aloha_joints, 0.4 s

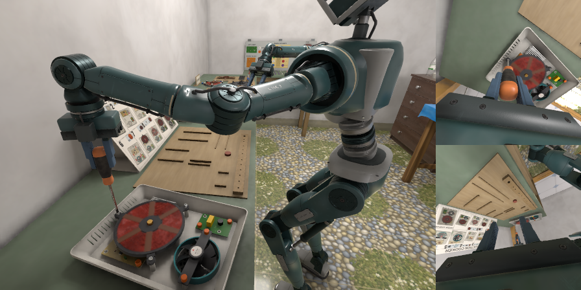R joints 93 46 -89 101 -53 61 -52, 444 -57 1022, -11 71 -70, -99 -15 -1, 46. L joints 62 80 -36 48 -111 106 103, 333 724 994, 1 0 -100, -63 -77 0, 29. Torso joints 366. Base. Camera -173 859 1275, 61 -64 -47, -73 -68 -1
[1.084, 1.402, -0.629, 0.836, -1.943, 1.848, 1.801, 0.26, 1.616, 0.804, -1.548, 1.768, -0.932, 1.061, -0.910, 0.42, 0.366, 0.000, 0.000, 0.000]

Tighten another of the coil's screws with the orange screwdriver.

[1.088, 1.407, -0.655, 0.831, -1.923, 1.837, 1.165, 0.14, 1.617, 0.801, -1.548, 1.766, -0.932, 1.062, -0.909, 0.42, 0.366, 0.000, 0.000, 0.000]
